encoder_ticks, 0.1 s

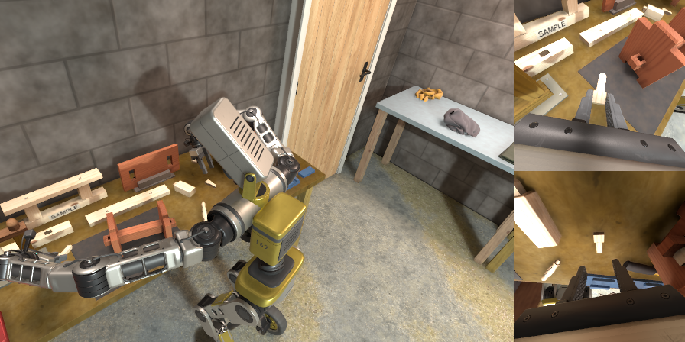R joints 106 31 -124 73 -54 93 20, 451 -221 93, -44 -2 -90, 20 -98 -8, 47. L joints 96 66 -118 48 -27 79 -100, 496 471 100, 27 -66 -71, -93 -37 0, 23. Torso joints 356. Base. Camera -378 658 1084, 41 -65 -63, -80 -59 8
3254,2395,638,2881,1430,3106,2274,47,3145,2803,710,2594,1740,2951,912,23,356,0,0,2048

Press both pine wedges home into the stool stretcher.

3231,2363,627,2815,1454,3132,2335,47,3144,2803,710,2593,1740,2951,912,0,356,0,0,2048
